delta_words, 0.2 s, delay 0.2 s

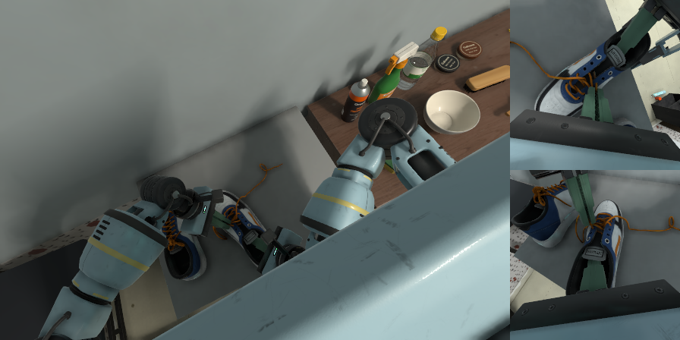R -69 654 34, -62 72 32, 46 1 89, 0. L -154 649 81, 44 87 -21, -17 -15 -97, 3. Base. Camera 744, -11 94 33, 99 11 0

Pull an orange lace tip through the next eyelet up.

R right 0 open 1 L right 0 open 10 B500500500
